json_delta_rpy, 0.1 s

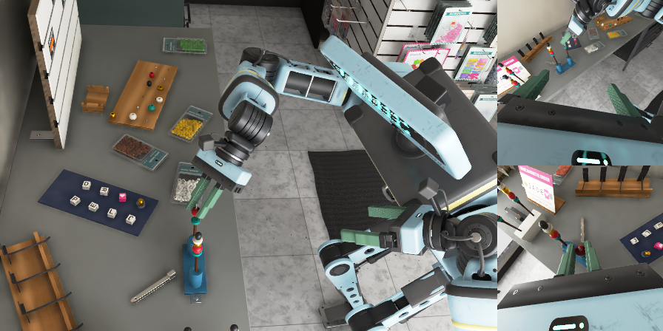R 645 17 966, 59 40 -70, 56 -83 0, 19. L 378 191 1072, 60 -62 -50, -79 -53 -30, 110. Base. Camera 830 684 1832, -27 -64 -72, -95 28 11

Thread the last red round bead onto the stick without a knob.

{"right": {"position": {"x": -0.1, "y": -0.8, "z": -6.3}, "grip": 0.12}}
